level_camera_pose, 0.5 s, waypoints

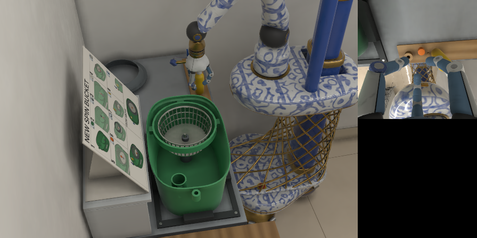R 21 1257 1403, 0 100 3, 43 -2 90, 40, tips 0 -28 146, 24 14 146, -24 14 146. Base. Camera 1386, -3 72 69, 100 4 0
R505814601500600503543498590040t500500500i500500500m500500500 B500500500

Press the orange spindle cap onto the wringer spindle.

R506824605499600503545497589040
